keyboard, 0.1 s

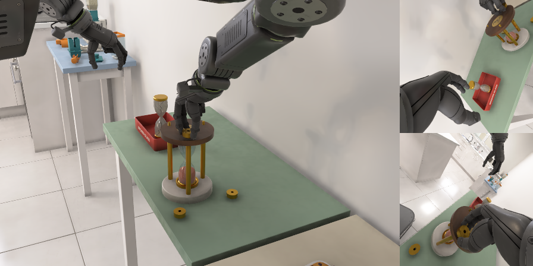R -19 358 771, 1 100 -1, -53 2 85, 20, tips 12 24 104, 20 56 105, 4 56 105, -8 34 49, -18 34 44. L -238 288 1030, -3 95 31, -100 0 -9, 50, tips 13 -7 105, 20 -71 106, 5 -70 105, -8 -34 56, -18 -32 50. Base. Camera 533, 0 42 91, 100 -1 0

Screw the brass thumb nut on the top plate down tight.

R> e7 x15 thumb 0 -1 1 ring 0 1 -1 little 0 1 -1
